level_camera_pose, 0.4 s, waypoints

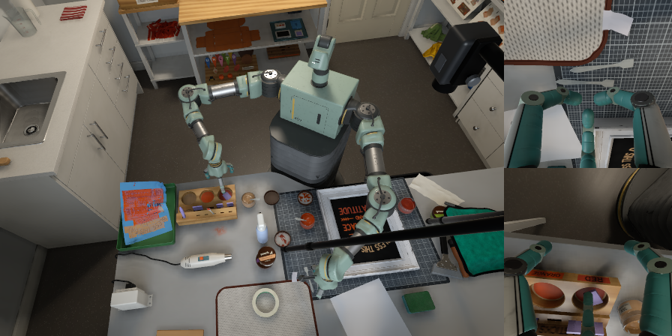R -233 1251 731, 0 100 0, 96 0 -29, 118, tips 0 -67 147, 58 34 147, -58 34 146. L 193 1245 249, 0 100 0, -58 0 82, 21, tips 0 18 133, 16 -9 132, -16 -9 132. Base. Camera 1280, -6 84 53, 100 7 0
R442813433500600500596500471118t500500500i500500500m500500500 L548811312500600500442500582021t500500500i500500500m500500500 B500500500

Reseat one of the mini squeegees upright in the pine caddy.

R446811428500600500596500471119 L548811312500600501442500582021m499500500
